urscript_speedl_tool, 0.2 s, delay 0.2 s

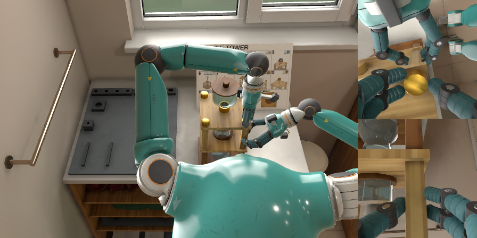R 200 960 783, -84 53 -6, 7 1 -100, 15, tips 0 -19 144, 12 14 146, -12 13 146. L 195 864 783, 0 100 0, -29 0 -96, 25, tips 0 21 144, 12 -20 146, -12 -21 146. Base. Camera 1971, -3 74 68, 100 4 0

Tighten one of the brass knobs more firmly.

speedl(in_tool([0.000, 0.000, 0.000, 0.00, 0.00, 0.00]), a=5) # right
rq_move(253) # right
set_thumb([0.000, 0.000, 0.000]) # right
set_index([0.000, 0.000, 0.000]) # right
set_middle([0.000, 0.000, 0.000]) # right
speedl(in_tool([0.000, 0.000, 0.000, 0.00, 0.00, 0.00]), a=5) # left
rq_move(252) # left
set_thumb([0.000, -0.040, -0.030]) # left
set_index([0.000, 0.033, -0.015]) # left
set_middle([0.000, 0.038, -0.017]) # left
set_base([0.000, 0.000, 0.00])
